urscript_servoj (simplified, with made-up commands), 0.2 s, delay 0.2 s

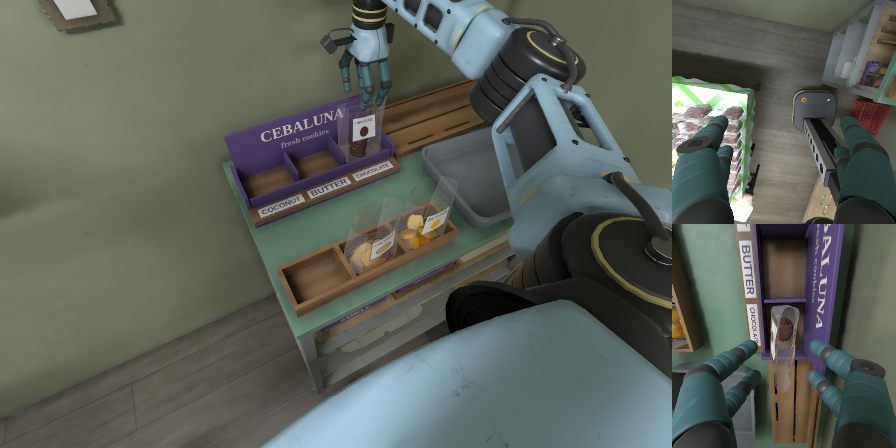R joints 86 51 -72 55 79 -101 12, 567 -445 1047, 0 0 -100, 99 -16 0, 52, tips 19 -35 131, 19 34 131, -19 34 131, -19 -34 131. L joints 155 75 -116 117 122 -115 136, 330 319 1221, 0 0 -100, 0 -100 0, 112, tips 19 66 131, 19 -66 131, -19 -66 131, -19 66 131. Torso joints 731. Base. Head -36 54. Camera 112 -43 1421, 47 -34 -82, -59 -81 0
right: servoj([1.5048, 0.8925, -1.2532, 0.9671, 1.3842, -1.7578, 0.2078])
right: rq_move(135)
right: set_thumb([0.019, -0.035, 0.131])
right: set_index([0.019, 0.034, 0.131])
right: set_middle([-0.019, 0.034, 0.131])
right: set_ring([-0.019, -0.034, 0.131])
left: servoj([2.7011, 1.3146, -2.0266, 2.0494, 2.1292, -2.0097, 2.3680])
left: rq_move(0)
left: set_thumb([0.019, 0.066, 0.131])
left: set_index([0.019, -0.066, 0.131])
left: set_middle([-0.019, -0.066, 0.131])
left: set_ring([-0.019, 0.066, 0.131])
set_torso([0.731])
set_base([0.000, 0.000, 0.0000])
set_head([-0.6297, 0.9511])

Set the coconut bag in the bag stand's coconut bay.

right: servoj([1.4630, 1.1273, -1.2017, 1.4770, 1.4977, -1.8309, 0.4902])
right: rq_move(100)
right: set_thumb([0.019, -0.042, 0.131])
right: set_index([0.019, 0.042, 0.131])
right: set_middle([-0.019, 0.042, 0.131])
right: set_ring([-0.019, -0.042, 0.131])
left: servoj([2.7019, 1.3145, -2.0260, 2.0487, 2.1300, -2.0105, 2.3679])
